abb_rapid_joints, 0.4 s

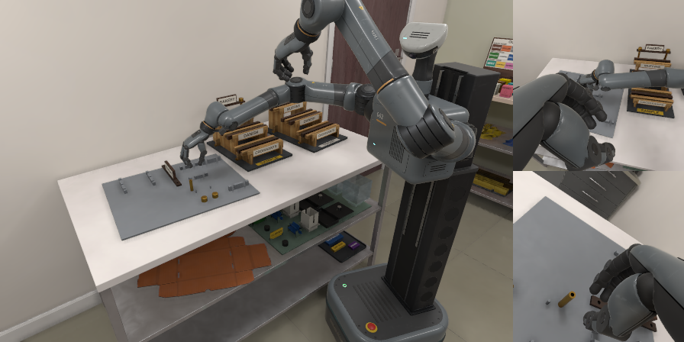R joints 77 63 -81 73 78 -43 31, 768 -321 119, 5 1 -100, 100 7 5, 23, tips 16 27 124, 25 66 124, 6 67 125, -14 67 121. L joints 100 56 -37 92 120 -89 47, 467 -3 522, -40 -34 -85, -76 64 10, 29, tips 17 -24 123, 26 -70 125, 6 -70 124, -15 -70 121. Torso joints 577. Base. Camera 820 896 728, -21 -85 -48, -97 26 -3
T_ROB_R: MoveAbsJ [77.2,62.7,-81.4,72.6,77.7,-42.8,30.8], vmax, fine, tool0;
T_ROB_R: g_MoveTo 22.7;
T_ROB_R: Set_thumb [16.3,27.3,123.5];
T_ROB_R: Set_index [25.3,66.3,124.4];
T_ROB_R: Set_middle [5.6,66.7,124.6];
T_ROB_R: Set_ring [-14.4,67.1,121.0];
T_ROB_L: MoveAbsJ [100.3,55.7,-37.2,91.7,119.5,-89.4,47.0], vmax, fine, tool0;
T_ROB_L: g_MoveTo 29.3;
T_ROB_L: Set_thumb [16.8,-23.8,123.3];
T_ROB_L: Set_index [25.6,-69.7,124.8];
T_ROB_L: Set_middle [5.6,-69.7,124.3];
T_ROB_L: Set_ring [-14.7,-70.3,120.9];
Set_torso [577.2];
Set_base [0.0,0.0,0.0];

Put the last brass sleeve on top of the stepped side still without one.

T_ROB_R: MoveAbsJ [77.1,53.4,-83.7,61.9,79.9,-39.3,27.2], vmax, fine, tool0;
T_ROB_R: g_MoveTo 22.9;
T_ROB_R: Set_thumb [16.4,27.0,123.6];
T_ROB_R: Set_index [25.2,66.3,124.4];
T_ROB_R: Set_middle [5.6,66.0,124.6];
T_ROB_R: Set_ring [-14.1,66.6,121.0];
T_ROB_L: MoveAbsJ [100.1,55.8,-37.2,92.0,119.5,-89.2,47.1], vmax, fine, tool0;
T_ROB_L: g_MoveTo 29.1;
T_ROB_L: Set_thumb [16.8,-23.6,123.3];
T_ROB_L: Set_index [25.2,-69.0,124.8];
T_ROB_L: Set_ring [-14.3,-70.7,120.9];
Set_torso [578.6];
